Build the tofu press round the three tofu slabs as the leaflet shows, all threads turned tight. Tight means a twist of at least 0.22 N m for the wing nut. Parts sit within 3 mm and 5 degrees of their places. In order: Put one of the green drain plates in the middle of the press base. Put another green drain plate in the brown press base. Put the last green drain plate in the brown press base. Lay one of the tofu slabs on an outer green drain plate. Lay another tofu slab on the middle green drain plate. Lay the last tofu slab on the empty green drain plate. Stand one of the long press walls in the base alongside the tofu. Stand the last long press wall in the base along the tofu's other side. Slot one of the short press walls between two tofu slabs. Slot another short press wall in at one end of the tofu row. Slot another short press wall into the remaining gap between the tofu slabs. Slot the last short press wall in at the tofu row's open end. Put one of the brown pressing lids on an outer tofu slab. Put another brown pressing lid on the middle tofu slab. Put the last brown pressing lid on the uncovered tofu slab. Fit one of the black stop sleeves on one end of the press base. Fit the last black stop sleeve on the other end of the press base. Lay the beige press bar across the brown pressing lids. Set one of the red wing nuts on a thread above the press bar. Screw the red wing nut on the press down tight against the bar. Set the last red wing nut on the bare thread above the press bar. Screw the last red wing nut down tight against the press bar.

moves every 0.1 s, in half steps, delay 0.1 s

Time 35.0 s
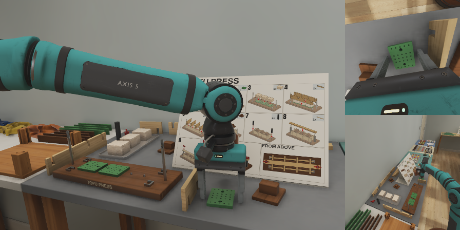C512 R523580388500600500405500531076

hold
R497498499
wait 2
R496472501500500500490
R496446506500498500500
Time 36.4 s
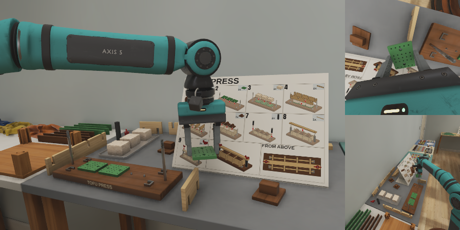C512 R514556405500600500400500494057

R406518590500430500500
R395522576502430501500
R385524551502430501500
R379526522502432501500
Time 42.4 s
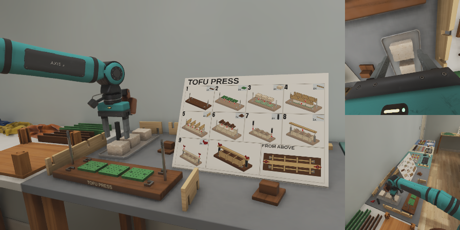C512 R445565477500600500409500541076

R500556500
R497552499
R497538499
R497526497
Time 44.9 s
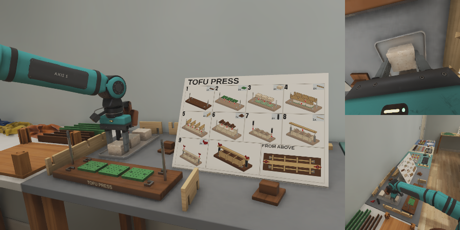C512 R445577477500600500409500541059

R497498499500500500497
R498496496500500500496
R495480485
R490462467
R479448435500502500500
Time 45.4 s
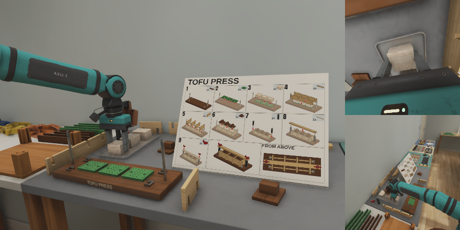C512 R444575476500600500409500541056

R473448407500504500500
R467456385
R465462377500504500500
R466470377500504500500
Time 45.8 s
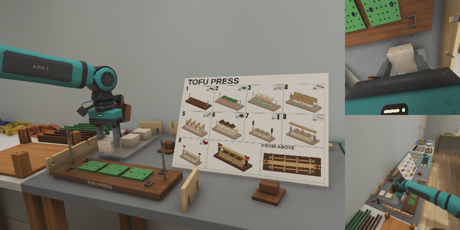C512 R440567460500600500410500543056

R466478383
R471488400498504501500
R477500422
R487510451
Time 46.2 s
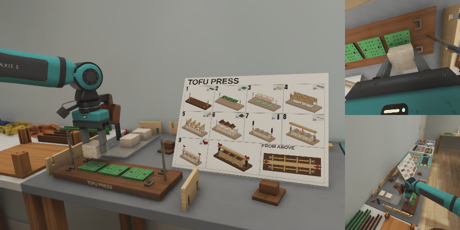C512 R434564440500600501411500545056

R492514475
R497510490
R498504496
hold
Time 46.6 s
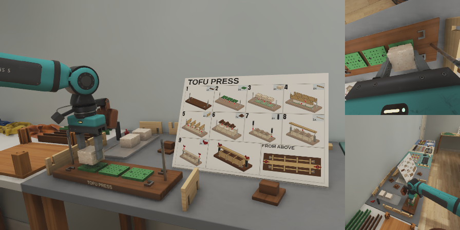C512 R433567436500600500411500546056

hold
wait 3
R499504498
R499510498
R499514498501502497500
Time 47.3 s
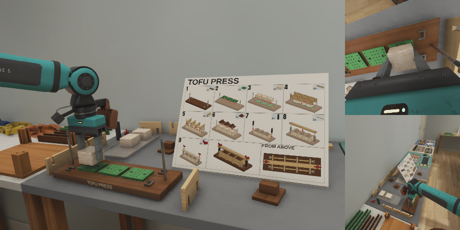C512 R433567435500600500411500546056

R497514499
R497508499
R497504499500500500500
R499500498
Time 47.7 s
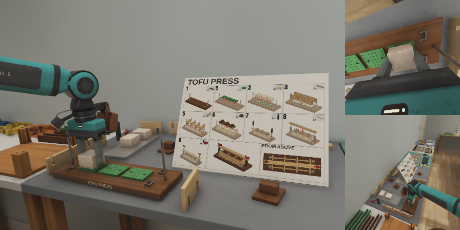C512 R433570435501600500411501546056

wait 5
R499500498
hold
hold
R499500498500500500528
hold
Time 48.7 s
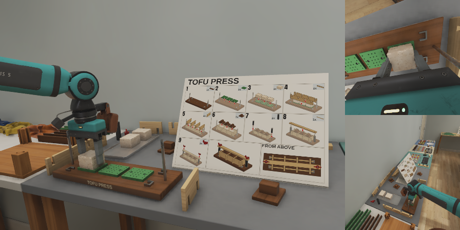C512 R433570435500600500411500546056

hold
hold
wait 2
R500476500
R500452504
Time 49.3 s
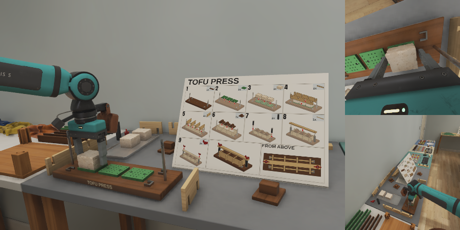C512 R433570435500600500411500546084

R508432525
R515428551500498500500
R525440579
R529460600
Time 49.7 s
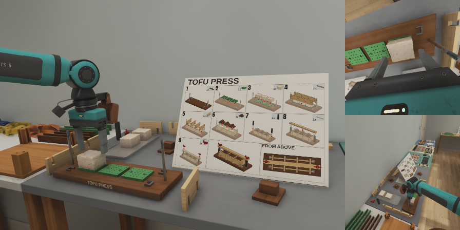C512 R435561439500600500411500546084

R533480609500498500500
R534494615
R535502614500498500500
R535508614
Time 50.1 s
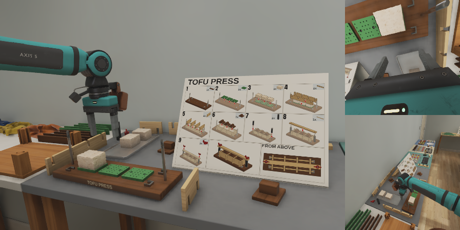C512 R440556458500600500411500545084

R534510613502496499500
R534514613
R530516608
R530520601501498502500
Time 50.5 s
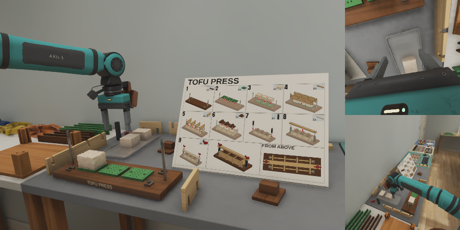C512 R447558478501600500410501543084

R524522584
R518524562
R510522535
R505518515
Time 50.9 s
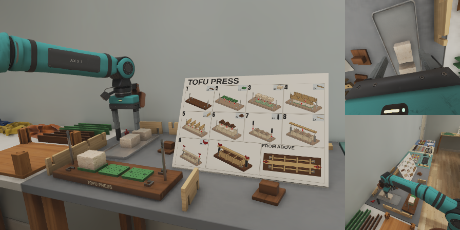C512 R452562494500600499409500542084

R500512504
hold
hold
R499498498
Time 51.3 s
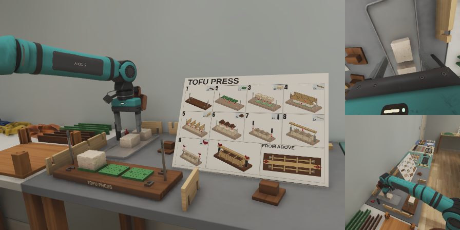C512 R452565496500600500409500542084

hold
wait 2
R499520498500500500480
R500542500
R500556500
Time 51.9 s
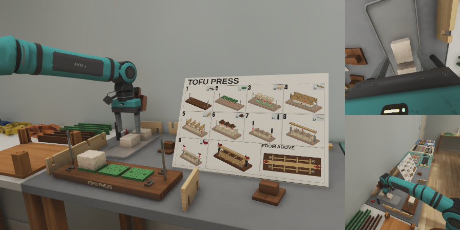C512 R452568496500600500409500542064

R499552498
R499538498
R499526498
R499514498
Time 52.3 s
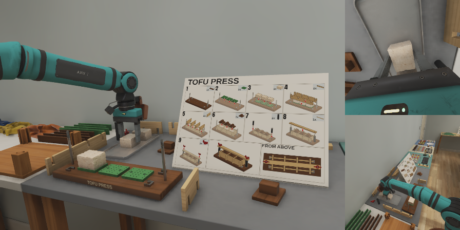C512 R453576496500600500409500542064

hold
hold
hold
R497498499502500499497
R497498499502500499496
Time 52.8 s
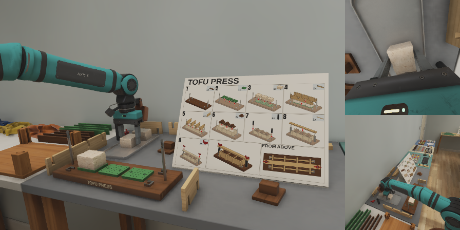C512 R453577496500600500409500542064

hold
R499496498499500498497
hold
R500496500500500500497
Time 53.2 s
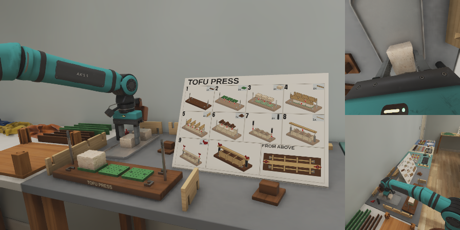C512 R452577496500600500409500542057

hold
R499498498500500500497
hold
hold
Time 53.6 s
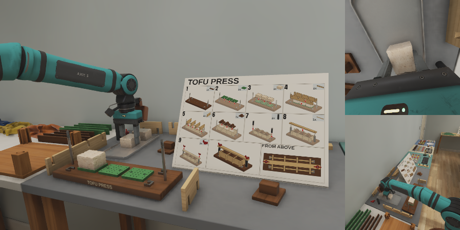C512 R453577496500600500409500542052

R499498498500500500497
hold
hold
R499498498500500500497
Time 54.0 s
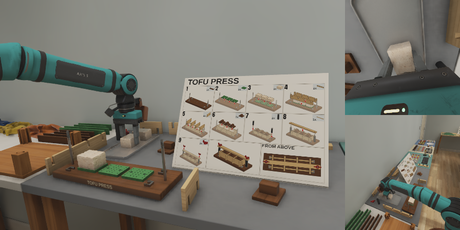C512 R453577496500600500409500542048

hold
hold
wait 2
R500480485500510500497
R499460465500522500496
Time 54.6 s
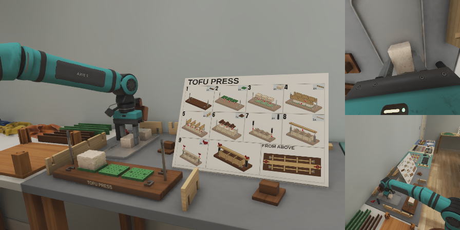C512 R453577496500600500409500542046

R498444432500544500500
R498440403500562500500
R498444383500574500500
R497448376500580500500
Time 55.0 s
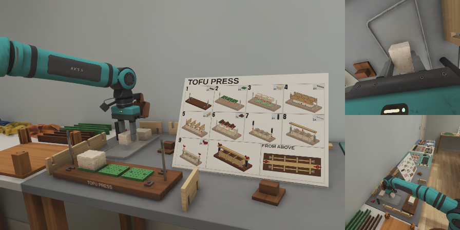C512 R453570486500600500421500562043

R496452371499582499500
R498454371498584499500
R498456371498584499500
R497460372500584500500
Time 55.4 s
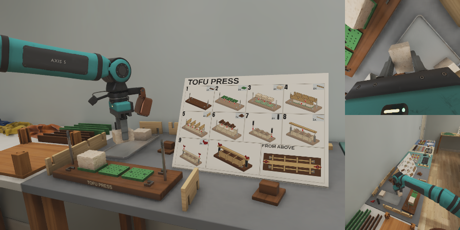C512 R452560461500600500466500594043

R497468372500584500500
R497478374498582500500
R497502380498578500500
R497524392498570500500
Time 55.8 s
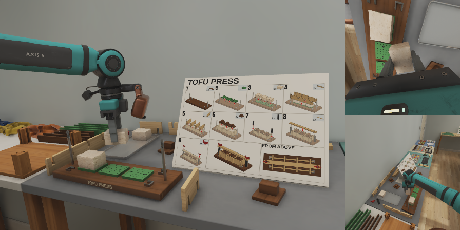C512 R452556442500600501510499599043

R498544420498552500500
R498552450498532501500
R499548477
R498532492
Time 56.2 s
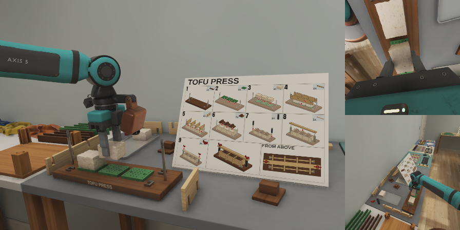C512 R452562427500600500544500590043

R498516496
R499506498
hold
hold
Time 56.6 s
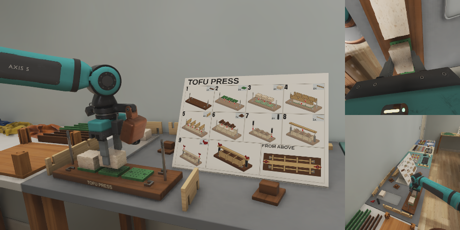C512 R452567426500600500545500589043

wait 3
R498502501
R498510501
R498514501
R497514499
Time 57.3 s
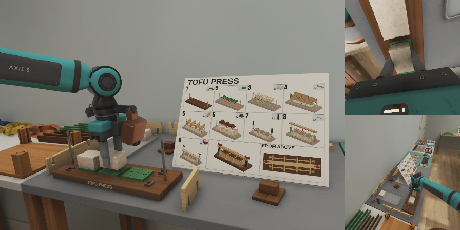C512 R452568426500600500545500589043

R497508499
R499504498
hold
hold
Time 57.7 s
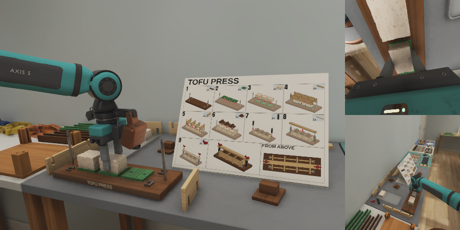C512 R452570426500600500545500589043

R497500499500502500520
hold
hold
hold
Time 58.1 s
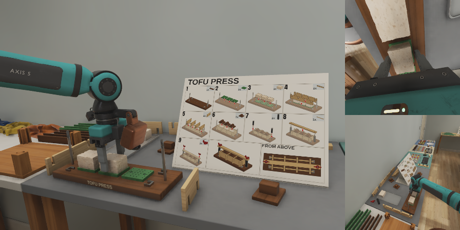C512 R452571426500600500546500589063

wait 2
R500472500
R500448504
R501420524
R503414548
R508424581500498500500
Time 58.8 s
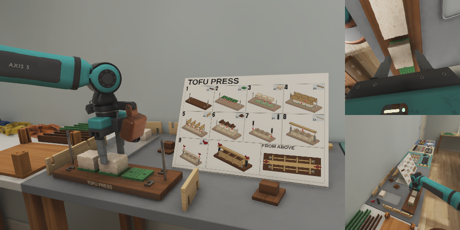C512 R452563427500600500546500589063

R511446604
R512472622500496500500
R512488629
R512500631
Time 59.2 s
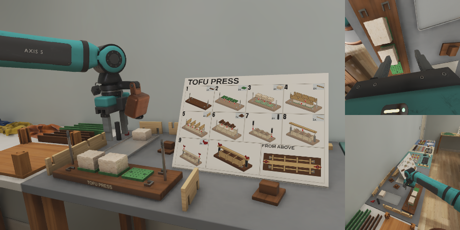C512 R454553446500600499545501589063

R513508630502498499500
R512512628
R512512628502498499500
R511512628502498499500
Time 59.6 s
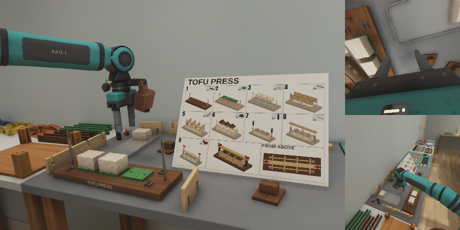C512 R457554469500600499544500590063

R514514629
R513514629501496502500
R514516626
R511518623
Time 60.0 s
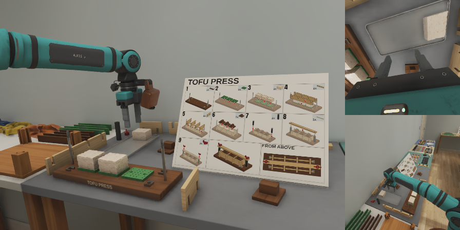C512 R459556489501600499543500590063

R510522612502498499500
R508524593
R506524570
R504522542
